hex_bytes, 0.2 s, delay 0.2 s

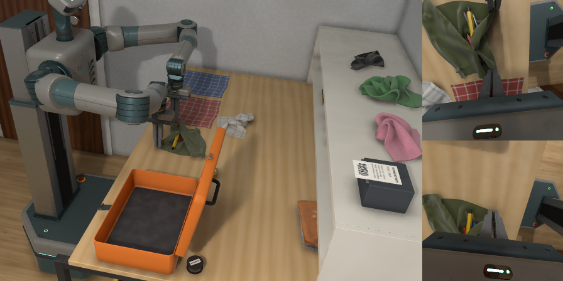R -161 1046 1456, 0 100 0, -98 0 18, 6. L -103 1017 1620, -1 100 0, -98 -1 18, 3. Base. Camera 1068, 4 57 82, 100 -6 0

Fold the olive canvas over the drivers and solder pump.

8058057E5800800800C3F800800800800800800F43800800800
